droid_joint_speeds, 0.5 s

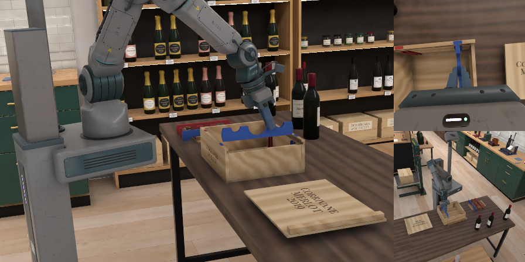R joints 89 39 58 118 -56 28 -159, 450 -323 964, 34 -11 -93, -28 -96 1, 8. Torso joints 551. Base. Camera -413 -1408 1306, 48 84 -25, 86 -50 -5

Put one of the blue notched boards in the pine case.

[-0.12, 0.07, -0.17, 0.00, -0.13, -0.12, 0.11, 1.00, 0.000, 0.000, 0.000, 0.000]
